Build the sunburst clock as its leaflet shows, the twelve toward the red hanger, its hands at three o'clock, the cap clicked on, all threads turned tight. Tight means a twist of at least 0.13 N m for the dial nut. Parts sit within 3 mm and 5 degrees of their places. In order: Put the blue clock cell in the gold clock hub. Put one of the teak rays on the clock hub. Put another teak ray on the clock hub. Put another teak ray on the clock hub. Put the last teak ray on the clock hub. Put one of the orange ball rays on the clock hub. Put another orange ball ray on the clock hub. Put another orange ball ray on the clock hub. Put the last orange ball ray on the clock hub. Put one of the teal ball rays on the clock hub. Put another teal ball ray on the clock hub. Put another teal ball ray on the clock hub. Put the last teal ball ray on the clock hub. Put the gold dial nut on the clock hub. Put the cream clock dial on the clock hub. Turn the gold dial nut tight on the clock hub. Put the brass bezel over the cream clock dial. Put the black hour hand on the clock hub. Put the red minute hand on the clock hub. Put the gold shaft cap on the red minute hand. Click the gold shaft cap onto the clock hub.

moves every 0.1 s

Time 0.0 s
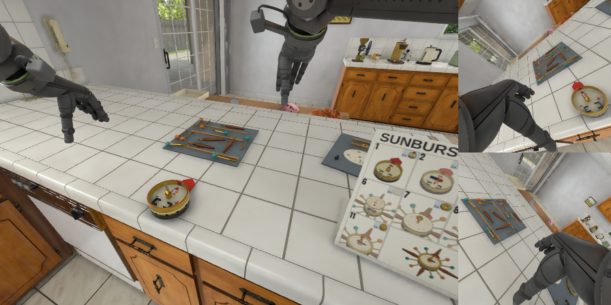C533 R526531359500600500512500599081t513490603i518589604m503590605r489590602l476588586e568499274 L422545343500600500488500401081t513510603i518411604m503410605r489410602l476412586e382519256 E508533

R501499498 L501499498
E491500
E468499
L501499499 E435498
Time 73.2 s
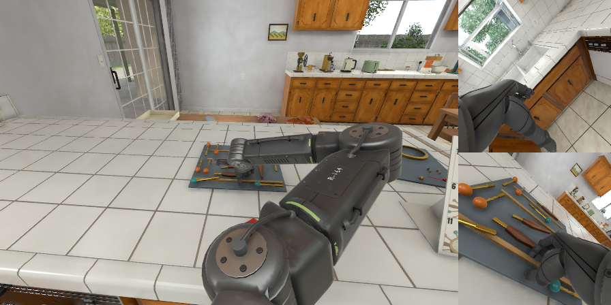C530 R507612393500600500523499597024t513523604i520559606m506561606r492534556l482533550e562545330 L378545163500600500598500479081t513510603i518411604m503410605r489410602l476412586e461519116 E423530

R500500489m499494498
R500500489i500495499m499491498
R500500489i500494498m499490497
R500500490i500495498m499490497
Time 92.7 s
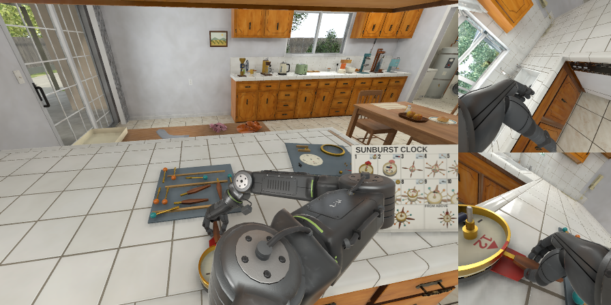C530 R486634355500598481400500498018t513524604i520554605m505556605r492533549l483532545e567569326 L378546163500600500598500479081t513510603i518411604m503410605r489410602l476412586e461520116 E423530

R501500493e502489500
R501500493
R501500493499500500500
R502499493e501494499
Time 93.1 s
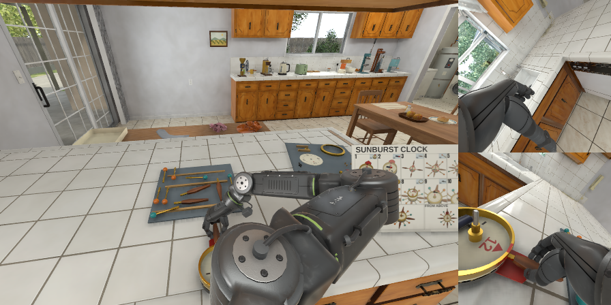C530 R487634353500598481400500498018t513524604i520554605m505556605r492533549l483532545e567567326 L378545163500600500598500479081t513510603i518411604m503410605r489410602l476412586e461519116 E423530

R502499493e501490500
R502499493e500489501
R501500494e500491501
Re501494500
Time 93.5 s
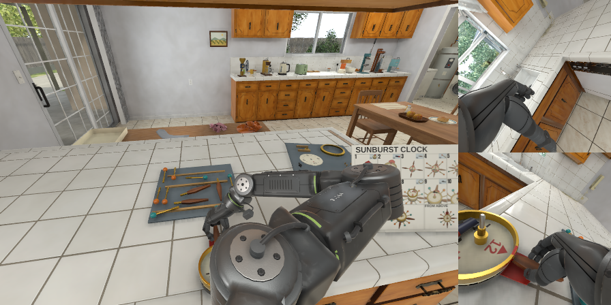C530 R487634351501598480400500498018t513524604i520554605m505556605r492533549l483532545e567564326 L378546163500600500598500479081t513510603i518411604m503410605r489410602l476412586e461519116 E423530

hold
hold
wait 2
Rt500509498i499495499m500496499l500500501
Rt500499500i500499500m500499500l500500501
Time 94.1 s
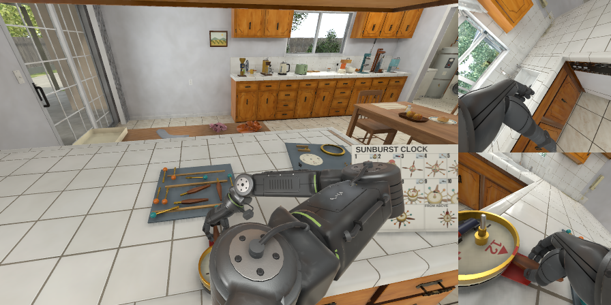C530 R487634350500598480400500498019t513524604i519555605m505556605r492533549l483532545e567563326 L378545163500600500598500479081t513510603i518411604m503410605r489410602l476412586e461519116 E423530

Ri500501500m500501500l500500499
Rt500499500i500502500m500502500l500500499
Rt500499500i500503500m500503500
Rt500498500i500503500m500503500
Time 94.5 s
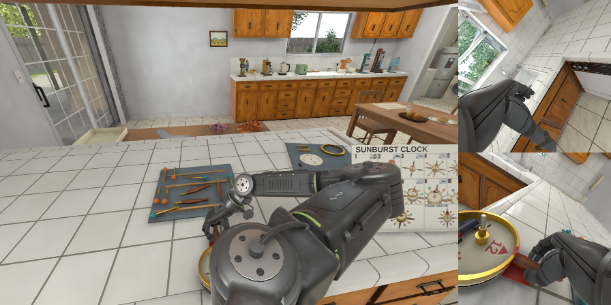C530 R487634350500598480400500498024t513522604i520557605m505559605r492533548l482532545e567563326 L378545163500600500598500479081t513510603i518411604m503410605r489410602l476412586e461519116 E423530

Rt500494500i500506500m500505500r500500503l500500502
Rm500503500
Rr500499503l500500502
Rr500501504l500501503
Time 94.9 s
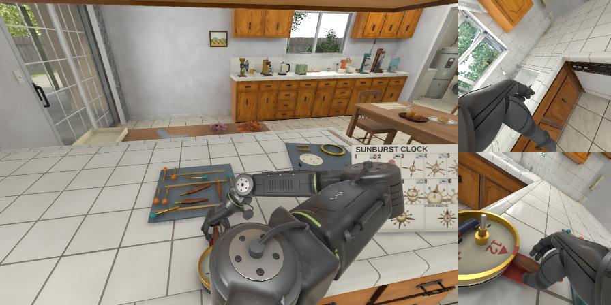C530 R487634350500598480400500498033t513516604i520562606m505562605r492533551l482532547e567563326 L378545163500600500598500479081t513510603i518411604m503410605r489410602l476412586e461519116 E423530

hold
Rr500501503
R501494501l500500501
R501483503l500500501
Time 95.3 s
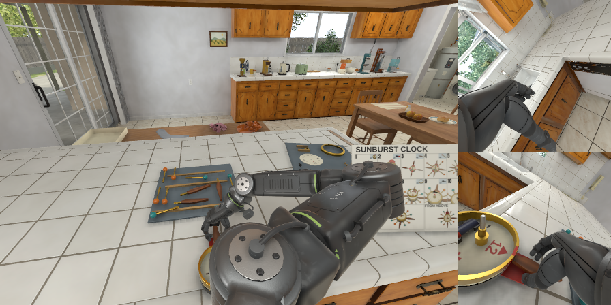C530 R487633351500598480400500498034t513516604i520563606m505562605r492534555l482533549e567563326 L378545163500600500598500479081t513510603i518411604m503410605r489410602l476412586e461519116 E423530

R501474505
R500469506
R500473504
R500483502
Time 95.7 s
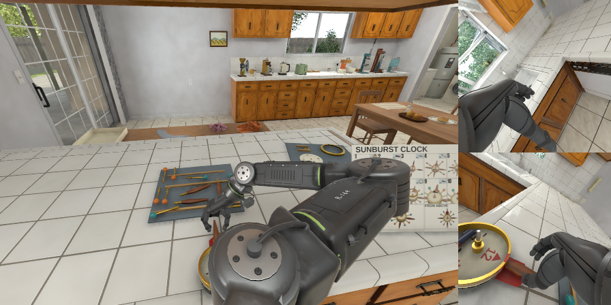C530 R487624352501598480400500498034t513516604i520563606m505562605r492534555l482533550e568560325 L378545163500600500598500479081t513510603i518411604m503410605r489410602l476412586e461519116 E423530

R500492501r500500501
hold
hold
hold
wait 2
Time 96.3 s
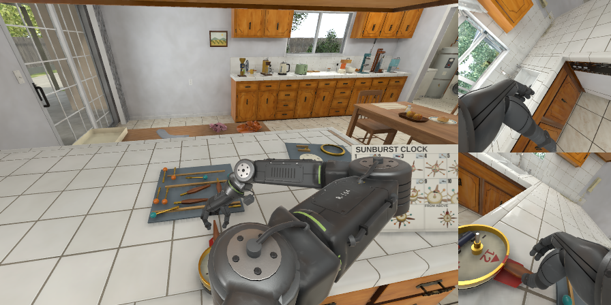C530 R487623353500598480400500498034t513516604i520563606m505562605r492534556l482533550e568559325 L378545163500600500598500479081t513510603i518411604m503410605r489410602l476412586e461519116 E423530

R501496504500507500500t500498500i500501500m501502500
R502492509501514500500
R503487515502524500500t500499500
R503484519502530500500i500501500
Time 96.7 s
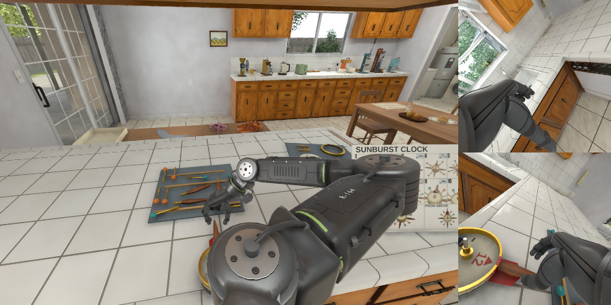C530 R487621356497598481401500515037t513515604i520563606m506564605r492534556l482533550e569557323 L378545163500600500598500479081t513510603i518411604m503410605r489410602l476412586e461519116 E423530

R503483521502535500500
R503483523503537499500e498463494
R503486525503537499500e493457499
R503488526503537499500e488458503
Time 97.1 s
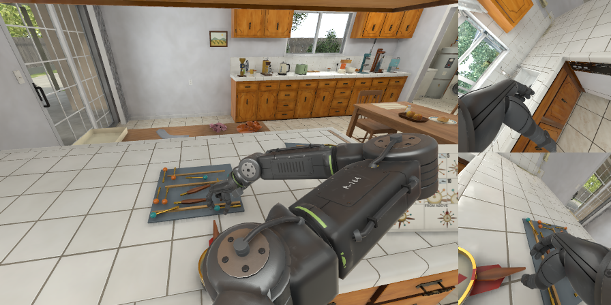C530 R488616364492599486416501554037t513515604i520564606m506564605r492534556l482533550e569546321 L378545163500600500598500479081t513510603i518411604m503410605r489410602l476412586e460520117 E423530

R503491526502537499500e489470505
R502493526502537499500e494492506
R502495528502537499500e498512508
R503495530503538499500e500523510
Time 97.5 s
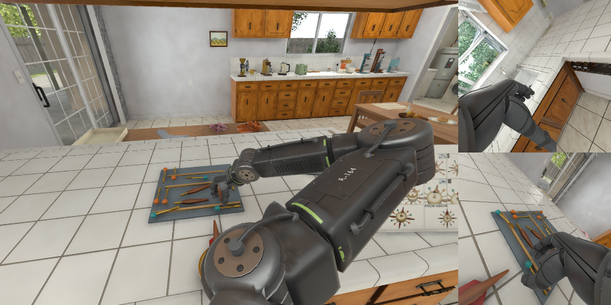C530 R489614373489599491444502583037t513515604i520564606m506564605r492534556l482533550e567540323 L378546163500600500598500479081t513510603i518411604m503410605r489410602l476412586e461519116 E423530

R504496531503538498500e497524514
R504497531503539497500e491522520
R503498531502539497500e485519525
R503499531501539497500
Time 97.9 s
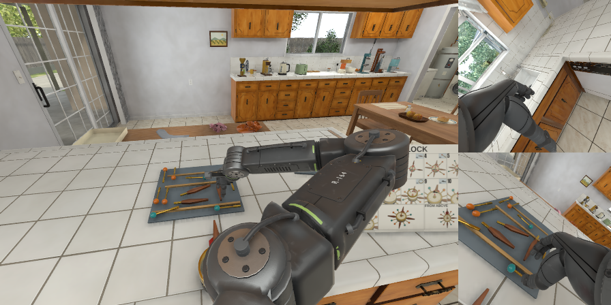C530 R489613383489599498484501599037t513515604i520564606m506564605r492534556l482533550e564547328 L378545163500600500598500479081t513510603i518411604m503410605r489410602l476412586e461519116 E423530

R503499531501538497500
R503500531501538497500e470499532
R503501530500538497500e463486533
R503502530500538496500e457480533
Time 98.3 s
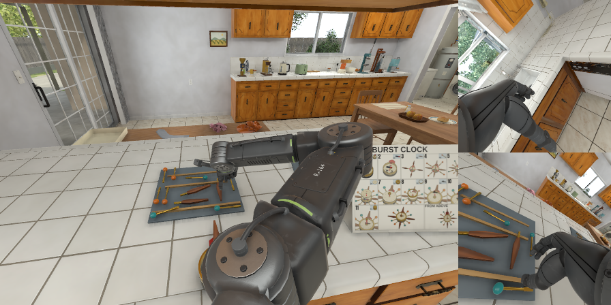C530 R490613393492600501527501596037t513515604i520564606m506564605r492534556l482533550e556547338 L378546163500600500598500479081t513510603i518411604m503410605r489410602l476412586e461520116 E423530

R503503529499538496500e455482531
R502505528499538497500e453486529
R502506528499538497500e452492527
R503508527499538497500e450494525
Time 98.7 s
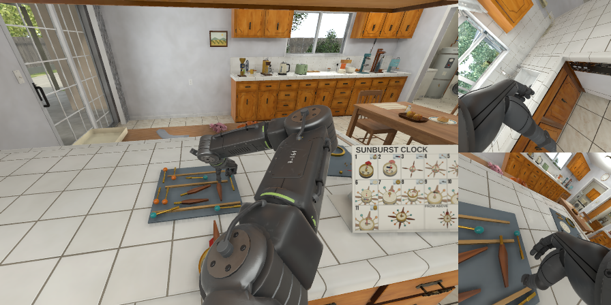C530 R491615403496600503564501577037t513515604i520564606m506564605r492534556l482533550e541542347 L378546163500600500598500479081t513510603i518411604m503410605r489410602l476412586e461520116 E423530

R503511526498538497500e447495522
R503513525498537498500e444496520
R502515523498535498500e444500517
R502516521499533499500e446505514
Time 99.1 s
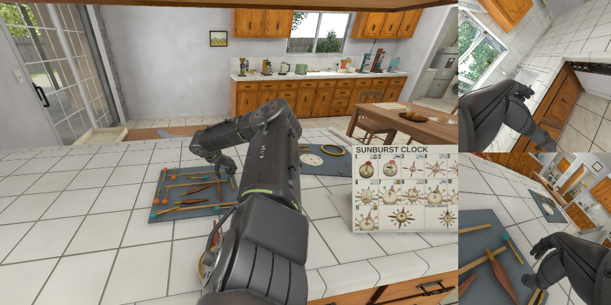C530 R492619411499600501590500544037t513515604i520564606m506564605r492534556l482533550e523541354 L378546163500600500598500479081t513510603i518411604m503410605r489410602l476412586e461520116 E423530

R503515517499529499500e452509511
R503513514499525500500e458511508
R502509509500517500500e470509505
R501505504500509500500
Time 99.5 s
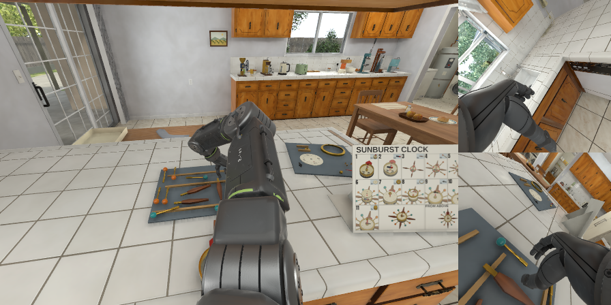C530 R493622416500600500598500520037t513515604i520564606m506564605r492534556l482533550e509543357 L378545163500600500598500479081t513510603i518411604m503410605r489410602l476412586e461519116 E423530

R501501501
hold
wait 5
R501499498
hold
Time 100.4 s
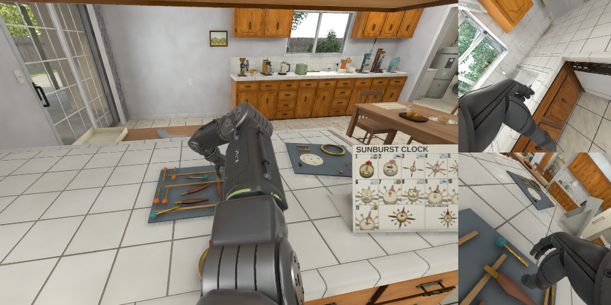C530 R492623416500600500598500517037t513515604i520564606m506564605r492534556l482533550e507544357 L378545163500600500598500479081t513510603i518411604m503410605r489410602l476412586e461519116 E423530

R502499498
hold
hold
hold
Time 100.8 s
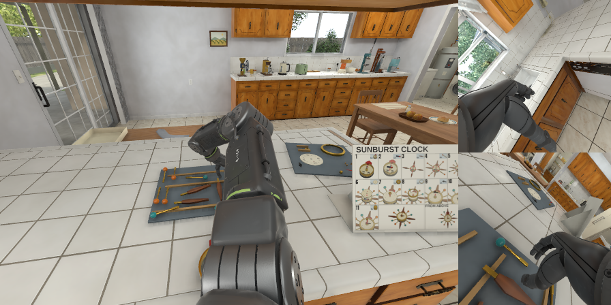C530 R493623416500600500598500517037t513515604i520564606m506564605r492534556l482533550e508544357 L378545163500600500598500479081t513510603i518411604m503410605r489410602l476412586e461519116 E423530

R492507497e490503501
R484516495e479506502
R479525494e471510502
R480529494e470512501
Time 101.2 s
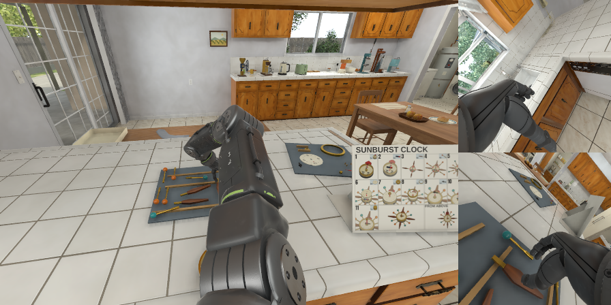C530 R488629415501600500598499517037t513515604i520564606m506564605r492534556l482533550e502545357 L378546163500600500598500479081t513510603i518411604m503410605r489410602l476412586e461520116 E423530

R487529495e472513501
R494525497
R499516498
hold
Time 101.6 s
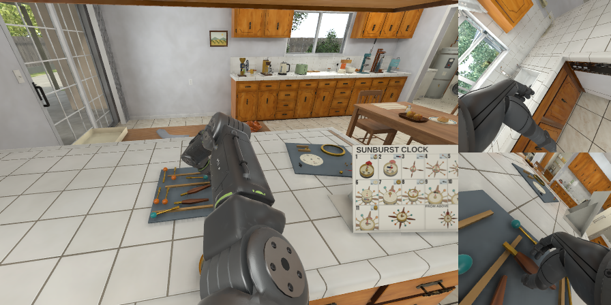C530 R486636414501600500598499517037t513515604i520564606m506564605r492534556l482533550e495549357 L378545163500600500598500479081t513510603i518411604m503410605r489410602l476412586e461520116 E423530

R501502499
hold
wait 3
Rt500503500i500497500m500497500
Rt500505500i500495500m500495500
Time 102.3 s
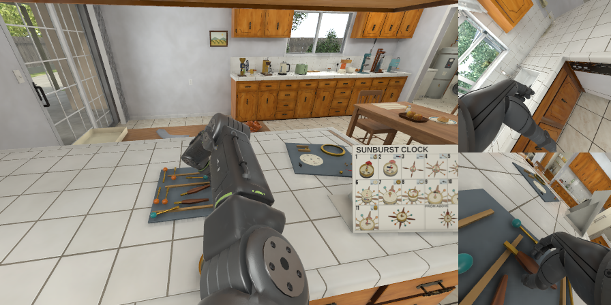C530 R485637414500600500598500517036t513515604i520564606m506564605r492534556l482533550e495550357 L378545163500600500598500479081t513510603i518411604m503410605r489410602l476412586e461520116 E423530

Rt500505500i500494500m500495500
Rt500504500i500494500m500495500
Rt500504500i500494500m500494500
Rt500504500i500494500
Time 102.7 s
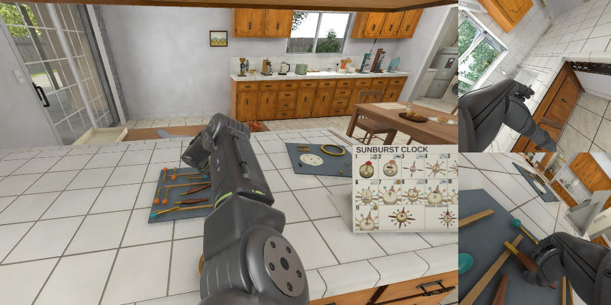C530 R485637414500600500598500517024t513520604i520556606m506557605r492534556l482533550e495550357 L378545163500600500598500479081t513510603i518411604m503410605r489410602l476412586e461520116 E423530

Rt500504500i500494500m500494500
Rt500499500i500499500m500494500
Rt500504499i500497499m499498499
Rt501512497i499494498m499496498r500500498l501500499
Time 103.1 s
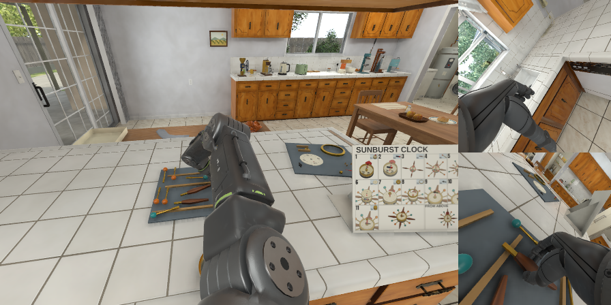C530 R485637414500600500598500517021t513520605i520553606m506553606r492534556l482533550e495550357 L378545163500600500598500479081t513510603i518411604m503410605r489410602l476412586e461520116 E423530

Rt502519494i499491497m499494496l501500498
Rt502520494m500493497r500500497
Ri499490497m500492497l500500498
Rr500500498l500500498
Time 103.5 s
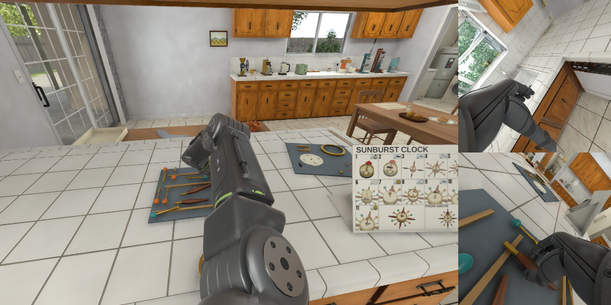C530 R485637414500600500598500517018t513523604i520553606m505553605r492534553l482533548e495550357 L378545163500600500598500479081t513510603i518411604m503410605r489410602l476412586e461520116 E423530

Rr500500498
Rr500500498l500500498
hold
Rr499500498l500501498
hold
Rr500500498l501499500
hold
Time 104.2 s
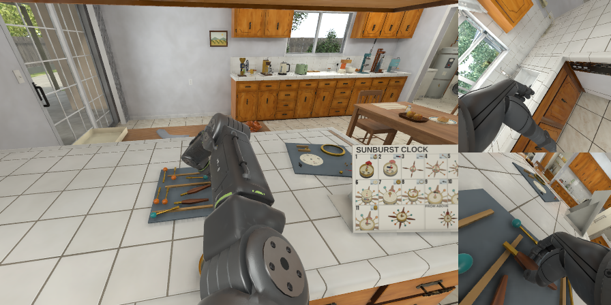C530 R485637414500600500598500517018t513523604i521553606m506553605r492534549l483533545e495550357 L378545163500600500598500479081t513510603i518411604m503410605r489410602l476412586e461520116 E423530

hold
Rl501499501
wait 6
R501487499e497490499
R501474498e501478496
R499464493500494500500e510468495
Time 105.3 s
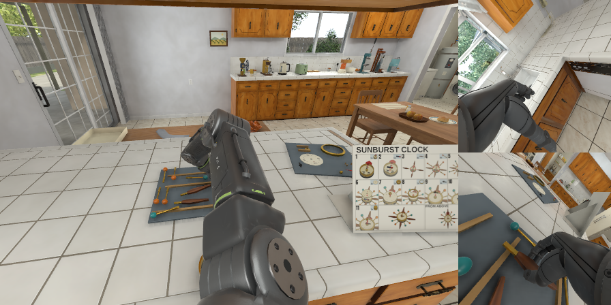C530 R485632414500600500598500518018t513523604i521553606m506553605r492534549l483532546e495547357 L378545163500600500598500479081t513510603i518411604m503410605r489410602l476412586e461520116 E423530

R497464486500488500500e514462493
R497470483500478500500e514458490
R497478481500470500500
R496483480500465499500
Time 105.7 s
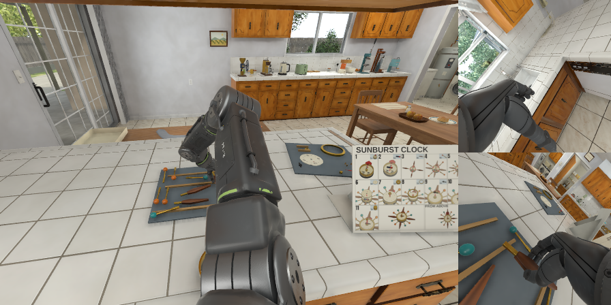C530 R484623409500600500591500542018t513523604i521553606m506553605r492534549l483532546e499534354 L378546163500600500598500479081t513510603i518411604m503410605r489410602l476412586e461520116 E423530

R495484477499463499500
R494485475499463499500
R494485474499462500500
R494487474499462500500e506466480
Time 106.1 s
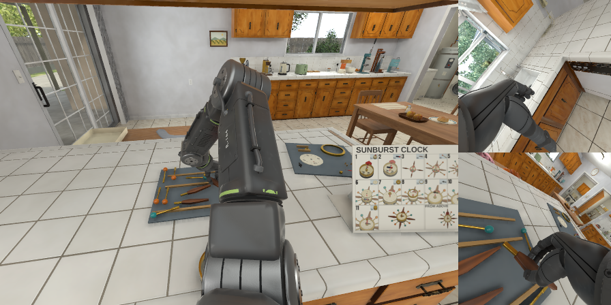C530 R482619402501600500565499576018t513523604i521553606m506553605r492534549l483532546e503521348 L378546163500600500598500479081t513510603i518411604m503410605r489410602l476412586e461520116 E423530

R494488473499462500500
R493490473499462500500
R493492473499462500500
R493493472499462500500
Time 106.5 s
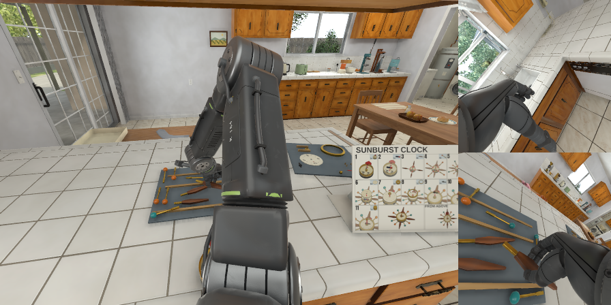C530 R479616395501600500532500595018t513523604i521553606m506553605r492534549l483532546e506512342 L378546163500600500598500479081t513510603i518411604m503410605r489410602l476412586e461520116 E423530

R493495472499462500500
R492496472500462500500
R492497471500462500500
R492498471500462500500
